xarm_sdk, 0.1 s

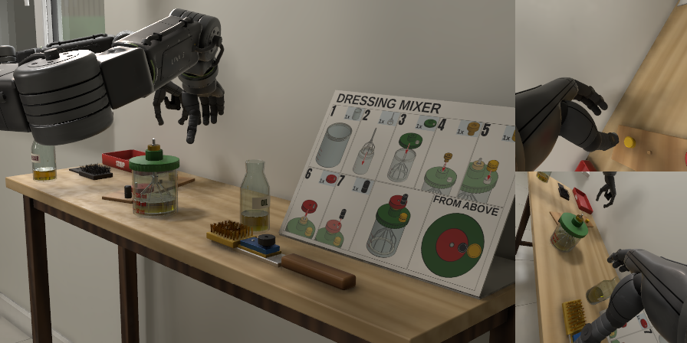R 446 -318 209, 7 7 -100, 70 71 10, 81, tips 13 -25 94, 17 104 95, 3 104 96, -11 105 93, -24 99 76. L 701 120 163, 0 -1 -100, -91 42 0, 35, tips 13 -15 105, 20 -63 105, 5 -63 105, -8 -34 55, -18 -33 50. Base. Camera -256 -1255 394, 65 73 -21, 74 -67 1
right.set_servo_cartesian([446.0, -318.3, 209.3, 174.5, 0.1, 135.2])
right.set_gripper_position(850)
right.move_thumb(13.1, -24.8, 94.0)
right.move_index(17.4, 104.0, 95.1)
right.move_middle(3.2, 104.0, 95.8)
right.move_ring(-10.6, 104.5, 93.1)
right.move_little(-24.2, 99.5, 76.5)
left.set_servo_cartesian([700.9, 120.3, 162.6, -179.9, -0.3, -114.9])
left.set_gripper_position(372)
left.move_thumb(12.9, -15.4, 104.7)
left.move_index(19.7, -63.2, 105.3)
left.move_middle(5.4, -63.3, 105.2)
left.move_ring(-8.4, -34.0, 55.5)
left.move_little(-17.6, -33.3, 50.0)
base.move(0.0, 0.0, 0.0)

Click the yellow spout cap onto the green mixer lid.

right.set_servo_cartesian([446.0, -318.3, 209.2, 174.5, 0.1, 135.2])
right.move_index(17.7, 104.4, 94.9)
right.move_ring(-10.6, 104.7, 93.0)
right.move_little(-24.4, 100.3, 75.5)
left.set_servo_cartesian([717.7, 138.1, 102.8, -179.8, 0.2, -111.4])
left.set_gripper_position(370)
left.move_thumb(13.1, -15.5, 104.7)
left.move_middle(5.4, -63.7, 105.9)
left.move_ring(-8.5, -33.3, 55.7)
left.move_little(-18.2, -33.4, 49.3)
